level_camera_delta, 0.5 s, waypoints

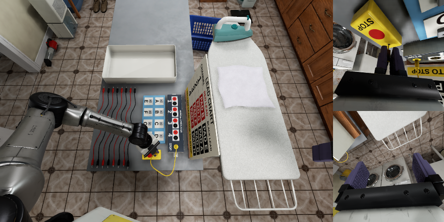R 417 373 19, 0 100 0, 96 0 -30, 94. L -62 785 83, 33 89 -33, 70 0 72, 10. Head 17 69. Camera 850, 0 93 36, 100 0 0

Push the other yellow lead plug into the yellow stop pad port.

R500500500 L501519500500500500490 E501500
